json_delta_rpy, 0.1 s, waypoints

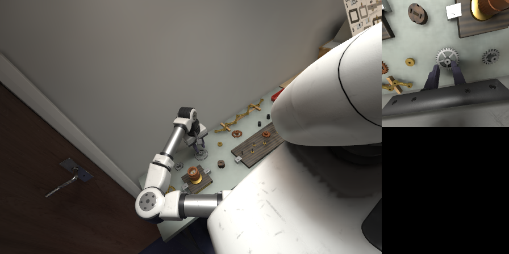R 675 -6 63, -1 -1 -100, 5 100 -1, 29. Base. Camera 148 202 746, 68 -26 -68, -56 -79 -26

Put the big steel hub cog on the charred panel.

{"arm": {"position": {"x": 3.3, "y": 5.0, "z": -16.2}, "rotation": {"roll": 0.3, "pitch": -0.6, "yaw": 0.1}}, "base": {"forward": 0.1, "left": -0.3, "turn_left": 0.0}}
